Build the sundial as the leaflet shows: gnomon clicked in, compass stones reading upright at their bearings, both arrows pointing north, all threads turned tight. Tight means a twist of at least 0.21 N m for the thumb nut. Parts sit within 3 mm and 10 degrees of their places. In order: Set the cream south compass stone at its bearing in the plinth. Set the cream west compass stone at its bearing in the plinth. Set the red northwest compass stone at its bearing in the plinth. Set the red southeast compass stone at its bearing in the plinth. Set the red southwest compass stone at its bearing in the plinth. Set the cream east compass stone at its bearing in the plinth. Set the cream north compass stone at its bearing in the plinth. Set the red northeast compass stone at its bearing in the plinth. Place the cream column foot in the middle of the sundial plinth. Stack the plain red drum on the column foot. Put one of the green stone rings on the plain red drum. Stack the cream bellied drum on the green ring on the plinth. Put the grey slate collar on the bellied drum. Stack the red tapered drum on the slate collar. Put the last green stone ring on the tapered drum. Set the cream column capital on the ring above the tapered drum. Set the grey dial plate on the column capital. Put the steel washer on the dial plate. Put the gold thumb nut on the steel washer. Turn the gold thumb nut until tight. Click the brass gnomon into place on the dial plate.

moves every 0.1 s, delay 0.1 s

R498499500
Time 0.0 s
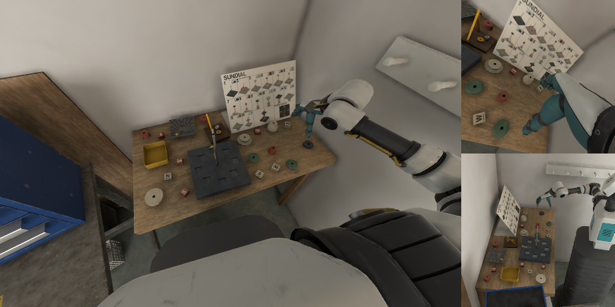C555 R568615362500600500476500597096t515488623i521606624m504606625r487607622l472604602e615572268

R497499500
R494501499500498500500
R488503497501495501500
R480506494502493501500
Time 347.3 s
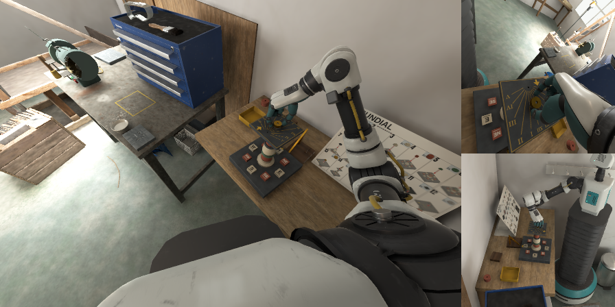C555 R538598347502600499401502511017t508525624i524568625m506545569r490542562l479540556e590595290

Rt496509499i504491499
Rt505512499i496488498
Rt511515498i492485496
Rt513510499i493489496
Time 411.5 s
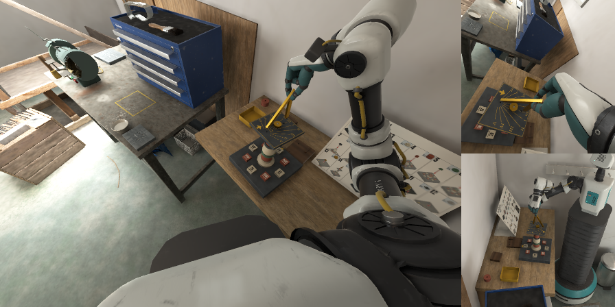C555 R542572350499600502456498590000t515538624i516556626m507545562r490543556l478542551e588589297

hold
hold
R498502499500497500500
R498506498500494500500
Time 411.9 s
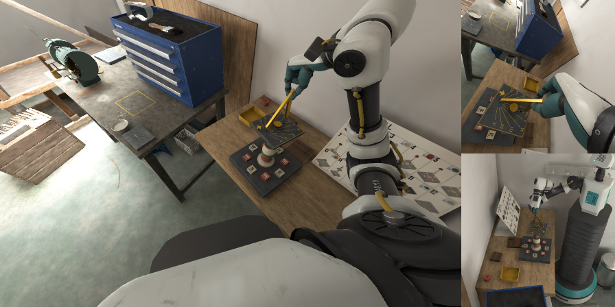C555 R542572350499600502455498589000t515538624i516556626m507545562r490543556l478542551e588589297

R498505498500495501500
hold
R497498499
hold
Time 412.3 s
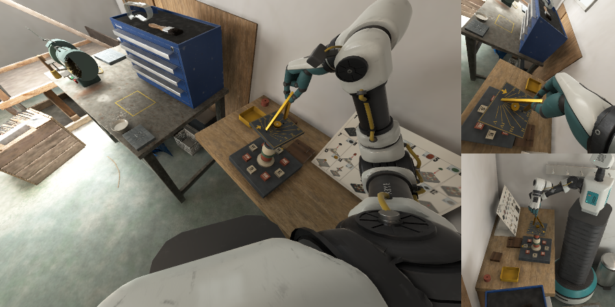C555 R542574350498600502451497587000t515538624i516556626m507545562r490543556l478542551e593587294

hold
hold
hold
hold
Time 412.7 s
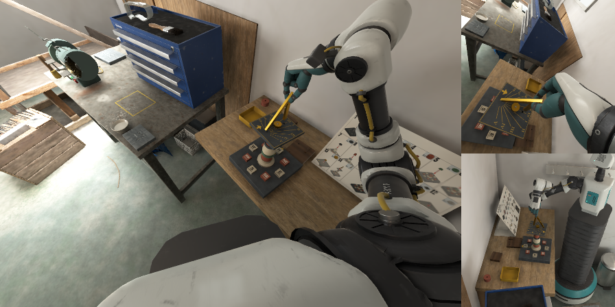C555 R542574349498600502451497587000t515538624i516556626m507545562r490543556l478542551e593588294

hold
Rt501513496
hold
hold
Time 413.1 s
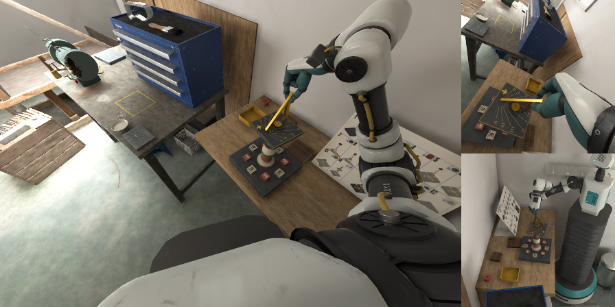C555 R542574349498600502451497587000t515538624i516556626m507545562r490543556l478542551e593587294

R500499500
R501501500
R501501500
R499501499
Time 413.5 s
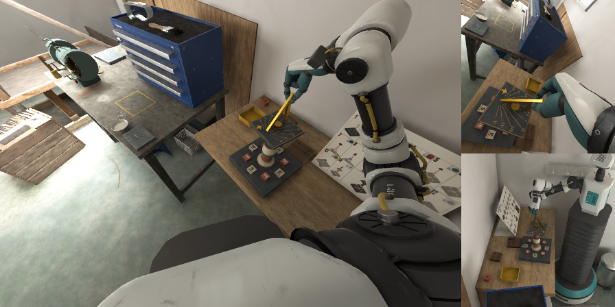C555 R542574350498600502451497587000t515538625i516556626m507545562r490543556l478542551e595587292

hold
R497499499
R497498500
R497499501
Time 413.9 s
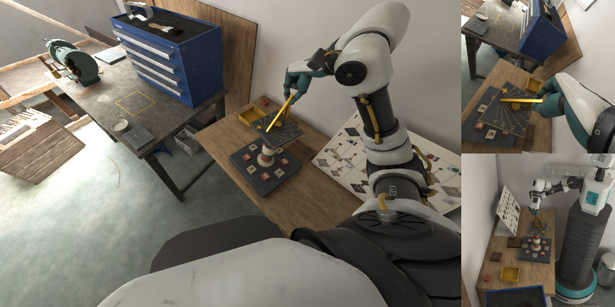C555 R542575349498600502451497587000t515538625i516556626m507545562r490543556l478542551e596586291

R498499500
R498499499
hold
R497499500t503513495
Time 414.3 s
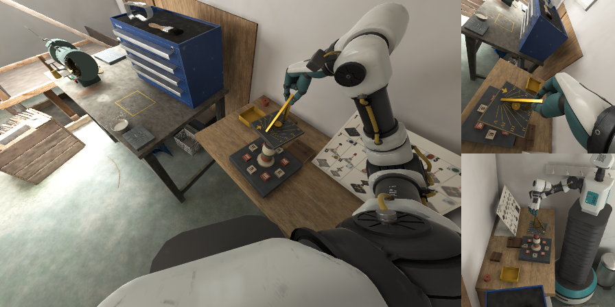C555 R542576349498600502451497587000t515538625i516556626m507545562r490543556l478542551e596586291

R497499500
R497499500499500500500
R498498499
hold
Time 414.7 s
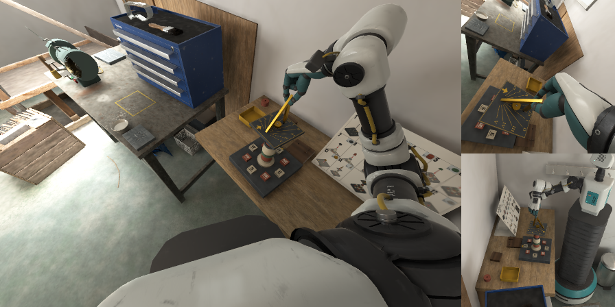C555 R542576349498600501451498587000t515538624i516556626m507545562r490543556l478542551e595587291

hold
hold
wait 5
R498498500500499500500
R499498501500498500500
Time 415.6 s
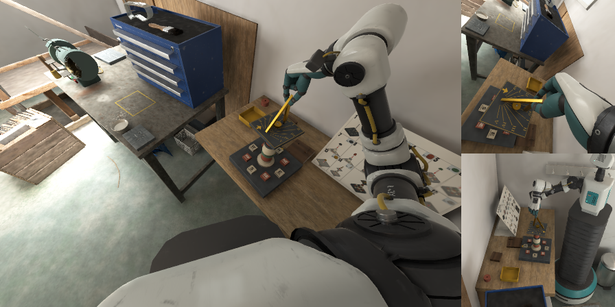C555 R542576349498600501451498587000t515538624i516556626m507545562r490543556l478542551e596587291

R501501502
R504503503
R503503503501499501500
R501500502
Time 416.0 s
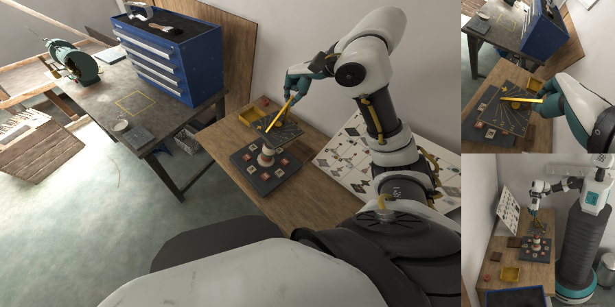C555 R544578350497600501449498586000t515538624i516556626m507545562r490543556l478542551e600584288

R500499501500501500500
R499499501499502499500
R498499501500500500500
R499499501501498500500
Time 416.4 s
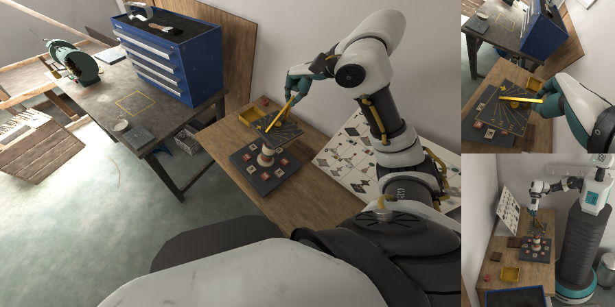C555 R544578351497600501450498587000t515538624i516556626m507545562r490543556l478542551e600584288

R500499500500499500500
R500499500499501500500
R499499501
R500500502
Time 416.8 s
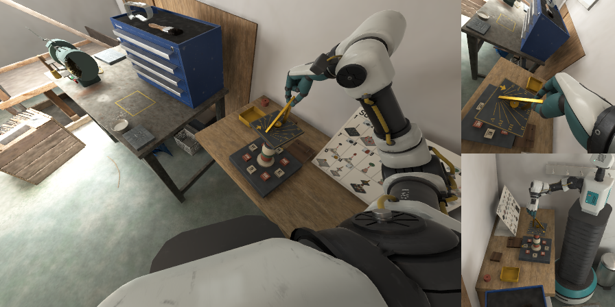C555 R545578351497600501450498586000t515538624i516556626m507545562r490543556l478542551e601583287

hold
hold
hold
hold
hold
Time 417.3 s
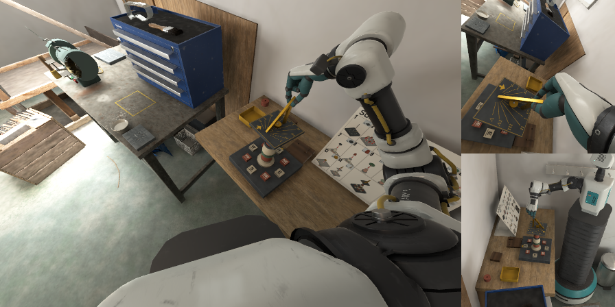C555 R545579352497600501450498587000t515538624i516556626m507545562r490543556l478542551e602582286

R498499500t502522491i504477489m500500501r500500501l501500501
R498501500t504534483i507466480m500500502
R498503500t505538479i508463476m500500501
R498504499
R498506499m500500499r500501499
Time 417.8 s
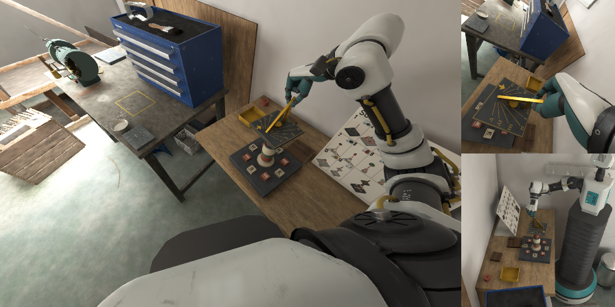C555 R545580352497600501450498587000t515539624i516555625m507545564r490542557l479542552e603582285

R497508499l500500499
R497508500
R497508500
R498508501499499499500
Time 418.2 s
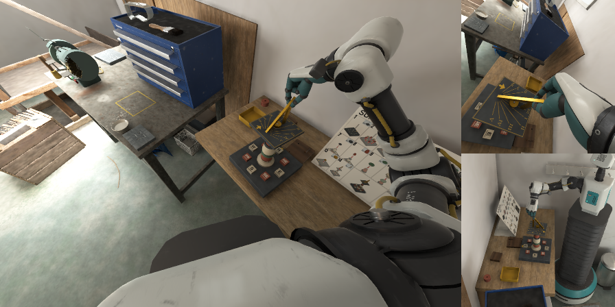C555 R545580352497600502450497587000t514540623i516556625m507545563r490543556l478542551e604581285

hold
hold
R498501500
R498495500
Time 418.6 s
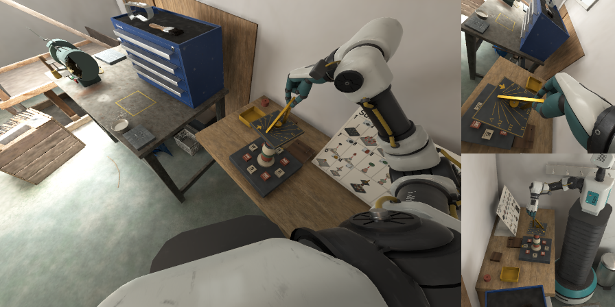C555 R546580352497600502450496586000t514540624i516555625m507545563r490543556l478542551e605581285

R498495500499500500500
hold
hold
hold
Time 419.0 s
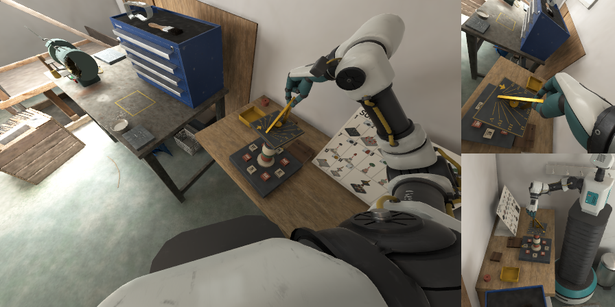C555 R545580351497600501450498586000t515539624i516555625m507545563r490543556l478542551e603581285

R498497499t503520492i504479491
Rt501500500i500499500
Rt500498500i500502500
R498497500t500496500i500504500
R498498500t500489500i499509499m500500502r500499502l500499501
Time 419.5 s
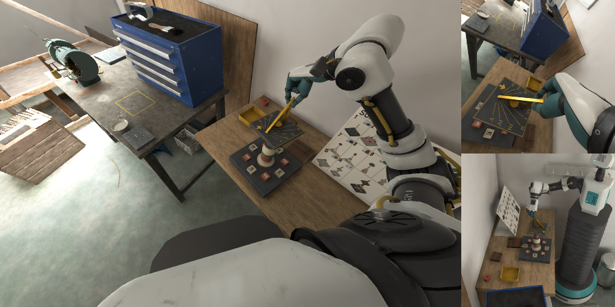C555 R545580351497600501450498586000t515538624i516558626m507545563r490543556l478542551e603581285

R498497500t500486500i499515499m500500504r500500504l501497503
R499491501i499510500m500499504r500499504l501498505
R500482503t500495500m500499507r500497504
R505475509m500499507r500497504l500500502
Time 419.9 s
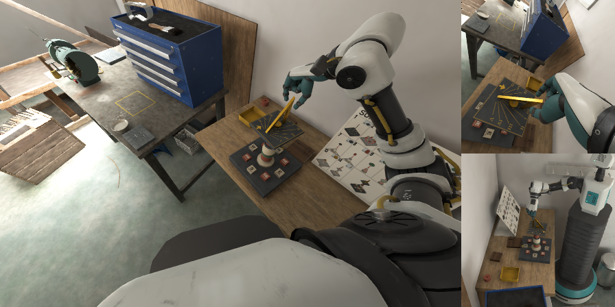C555 R545578352497600501450498586018t515525624i515571625m507545566r490543559l479539554e602582286

R512474517i500499500r500499504l500500503
R521477527r500501503
R528483534m499500501r500500502l500500503
R529487535r500500502
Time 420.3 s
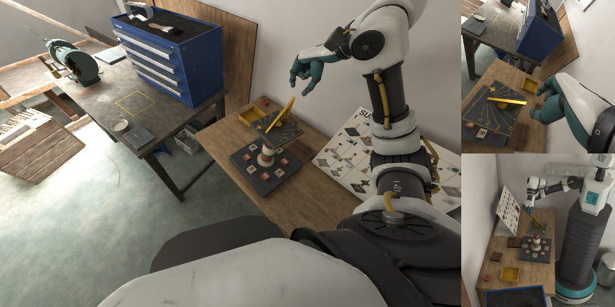C555 R552568360497600501450498586018t515523624i515571625m507543573r490541565l479539558e594581297

R525489531m500500501
R518491522
R511494514
R506496506
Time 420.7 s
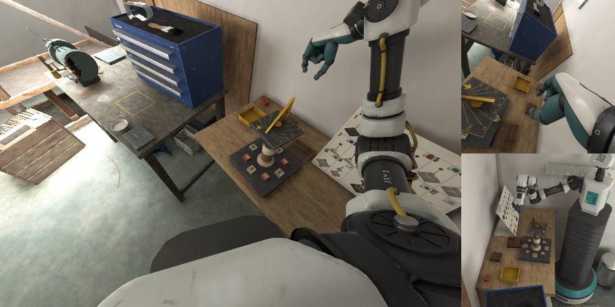C555 R562565371497600501449498586018t515524624i515571625m506543574r490540566l478539559e588580303

hold
hold
hold
hold
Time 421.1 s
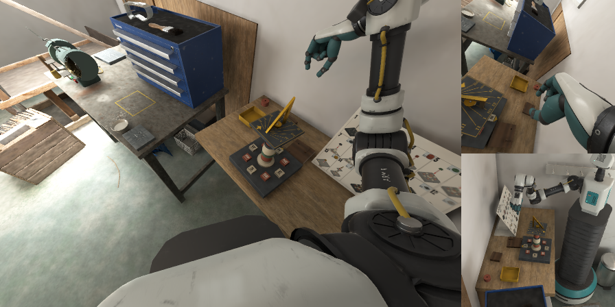C555 R563565372497600501450498586018t515524624i515571625m507543574r490540566l478539559e587579304

hold
hold
R499498498
hold
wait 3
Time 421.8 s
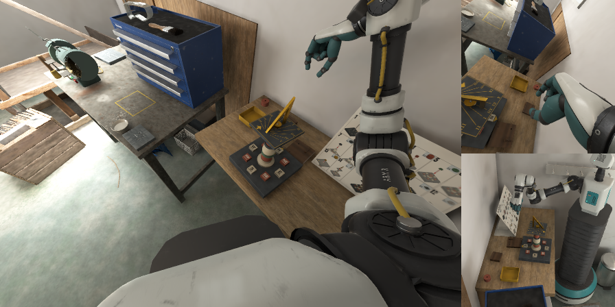C555 R563565372497600501450498586018t515524624i515571625m507543574r490540566l478539559e588579304

hold
hold
hold
hold
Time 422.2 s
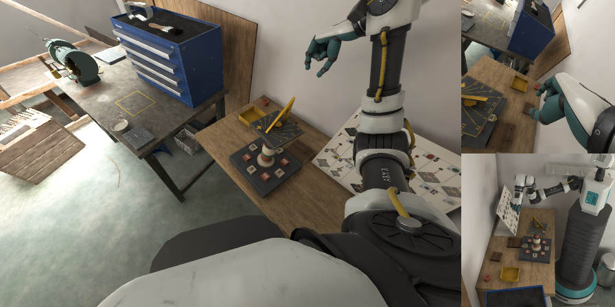C555 R563565372497600501450498586018t515524624i515571625m507543574r490540566l478539559e588579304

hold
hold
hold
hold
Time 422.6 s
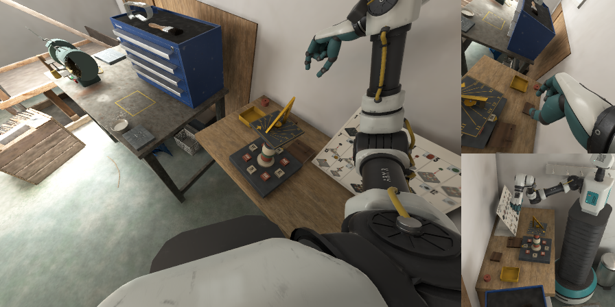C555 R563565372497600501450498586018t515524624i515571625m507543574r490540566l478539559e588579304

done
